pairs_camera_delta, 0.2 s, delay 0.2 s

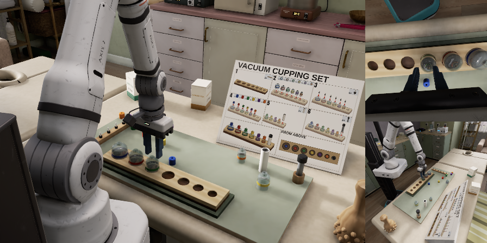R -86 90 1056, 0 87 49, -83 -27 48, 29. Base. Camera 698, 1 -88 -48

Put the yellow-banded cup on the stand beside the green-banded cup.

position x=+89 y=-5 z=-18 rotation rx=+0.1 ry=+0.1 rz=+0.1
